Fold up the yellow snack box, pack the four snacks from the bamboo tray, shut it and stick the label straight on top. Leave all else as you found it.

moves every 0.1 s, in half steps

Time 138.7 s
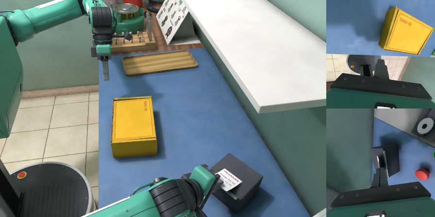C541 R536651351563553557461585465000e419611278 L447642456502594466518466408000e413607560

R494432502
R494452502
R496478502
R498496502
hold
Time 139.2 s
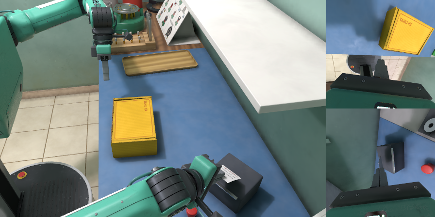C541 R535642351563553557461585465000e418609278 L447642456502594466518466408000e413607560

hold
hold
R472492534498508504500 L529502488494514500500
R445486566495516508500 L560504472488530501500
R434482586493520508500e508472507 L577506465486538501500
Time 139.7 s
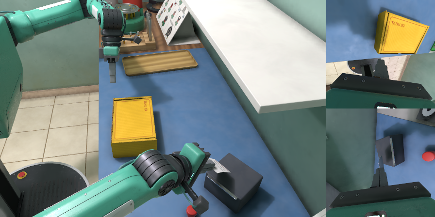C541 R528641359565556551455583466000e417607277 L455643452496592461506461408000e416610557

R434484584493522510500e519474513 L576504467486538501500
R432484582493522510500e527478518 L574504467484536499500
R432488581493522510500e536478525 L574504467484536499500
R432490581493522510500e546472533 L574506467486536499500
R430490581495522510500 L570504469486534499500
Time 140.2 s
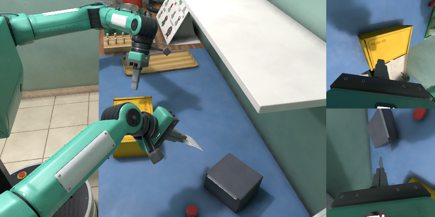C541 R511638380568565534442576471000e424601282 L476644443481586453477450417000e428617542

R428494579498520506500 L544502479490522499500
R428496579500518502500
R426496581500518500500 L498496502
R424498581500520500500e569472571
R426502579500518498500e570468583
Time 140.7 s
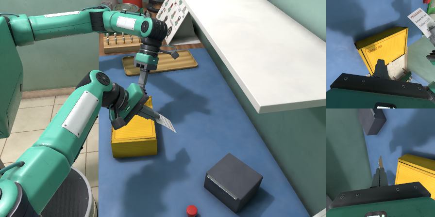C541 R493638401572566521437575481000e439595296 L479645441478585452471447420000e431618536

R426506577500518498500e574472595
R425506575502518498500e571472607
R425508575502518498500e570480619
R431518569500518498500e566492625
R442528562500516500500e554498620
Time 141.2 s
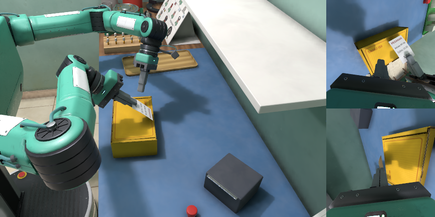C541 R475641419576564510436577492000e457589324 L479645441478585452471447420000e431618536

R465522540e531504574
hold
hold
L498498498
hold
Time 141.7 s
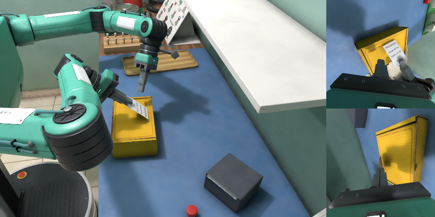C541 R473643422576564508436577493000e460589333 L479645441478585452471447420000e431618536

hold
R498500500
R498500498 L500498500
hold
hold
hold
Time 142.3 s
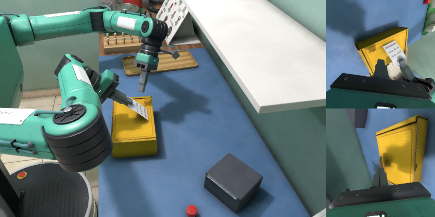C541 R473644422576564508436577493000e460589333 L480645441478585452471447420000e431618536

R496510500 L499504486
R494520500 L500508470
R486528499 L501512462
R480528499500502498500 L503510462
R476528498 L503510462
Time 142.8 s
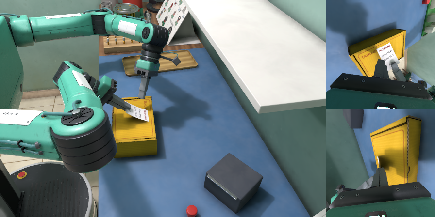C541 R470650422577564507437577494000e462592335 L481647434478585452471447420000e434619531

R480530499500500500500 L501510462
R486530499 L501512462e514500469
R490528499 L500514464
R494518500 L502518466
R496510500 L500520472
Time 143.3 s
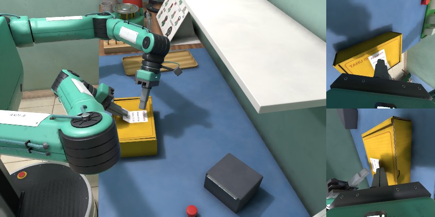C541 R468656422577564508436577494000e464597337 L482652424478585452471447420000e437620524

L499512482
L498504494
hold
hold
hold
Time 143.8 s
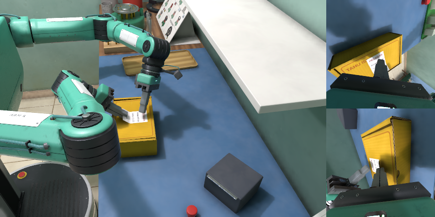C541 R468657422576564508436577494000e464598337 L482653423478585452471447420000e437621522

hold
L498496500
L496496500
hold
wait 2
L498512502
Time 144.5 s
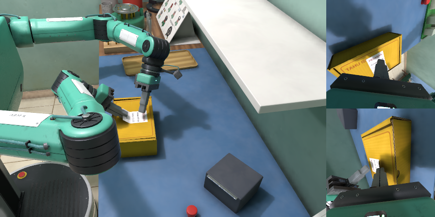C541 R468657422576564508436577494000e464598337 L481653423478585452471447420000e437621522

L498524502
L498526500
R498498500500500500514 L498518500
R498492500 L498510500502500500500
R496490500
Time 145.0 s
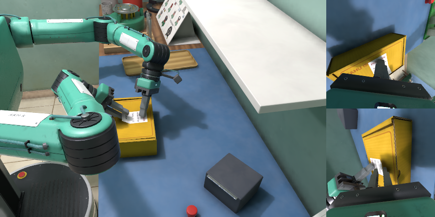C541 R468656421576564508436577494014e463597337 L481657423478585452471448420000e437624522

R498492502
R498496502
R486496497
R475494488
R476484472500500504500e488482475
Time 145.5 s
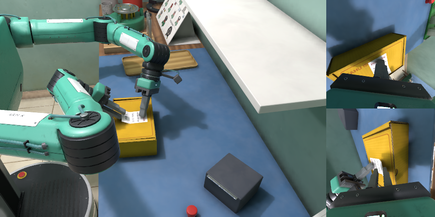C541 R464655420576564508436577493014e463597337 L481657423478585452471448420000e437624522

R487472453499500508516e474478434 L498502502
R505460434499500510500e455476399 L498490502504498498500
R517458425499500512500e440480382 L496478500506496498500
R521466433499500512500 L482480499510490495500
R518478447499500508500 L468492498515486493500
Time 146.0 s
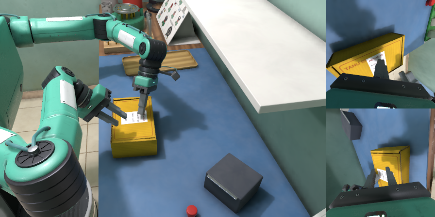C541 R467646404570571508429570493030e452591314 L480655422483588456474453416000e437621522

R519486457498500506500 L462502499517484491500
R521486457498502506500 L466504500517484491500e500468506
R530482442497502508500 L478510500510490495500
R537478424499500510500 L488516499504496498500
R542478415499500512500 L496516500
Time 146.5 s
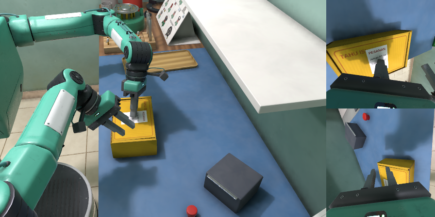C541 R475642388564577507424564492030e438594295 L474658422491593463480462410000e437616524

R542478415499500512500e423518430
R542476417497500512500e432514445 L500490502502498498500
R537478422497500510500e441516456 L498480502506496496500
R524486450500500506500 L484480501510490495500
L470492498513486491500
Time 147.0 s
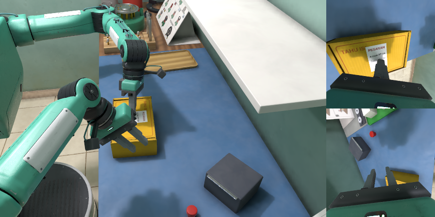C541 R484638370557582506419558492030e421599280 L473655422494594467483466407000e437613524

R498496502 L462500499515484489500
L464504500515486491500
L476510498510492495500
L490518499
L496516502
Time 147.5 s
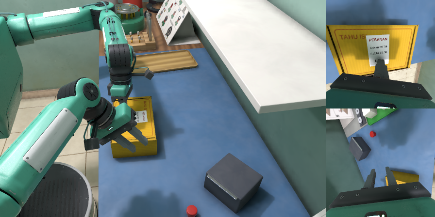C541 R484638370557582506419558492030e420599280 L467658421502597477490477403000e437609523

L498510502
L498504502
hold
hold
R500498502500500500530 L497464516500500500540
L498428536500500500540
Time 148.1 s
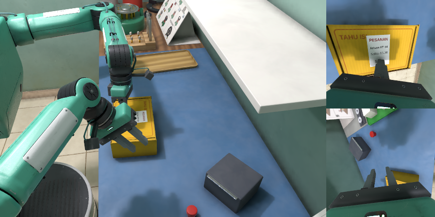C541 R484638370557582506419558492031e421599280 L467658421502597476490477403000e437609524

L497422568500500500540e474462554
R496496502 L493446596500500500537e463476574
L492458610e452488589
L494460612e448490585
L495460608
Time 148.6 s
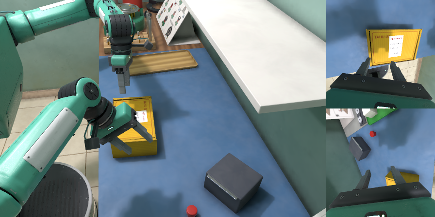C541 R484638370557582506419558492060e421599280 L466643442503597476490476403060e427602542

L493464600
L495476566
hold
L498498502
hold
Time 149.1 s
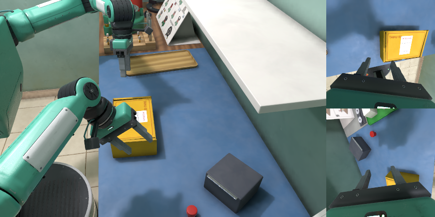C541 R484638370557582506419558492060e420599280 L465637459503597476490477403060e420602552

hold
hold
hold
hold
hold
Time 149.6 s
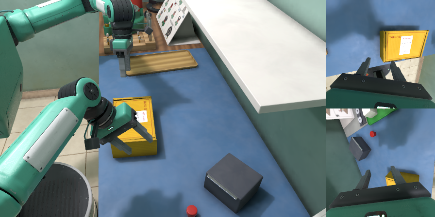C541 R484638370557582506419558492060e420599280 L465637459503597476490477403060e420601552

hold
hold
hold
hold
hold
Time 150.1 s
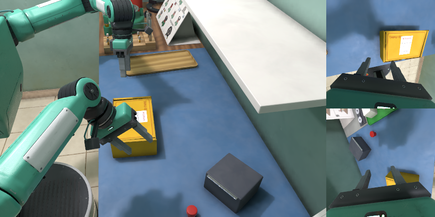C541 R484638370557582506419558492060e420599280 L465637459503597477490477403060e420601552

done
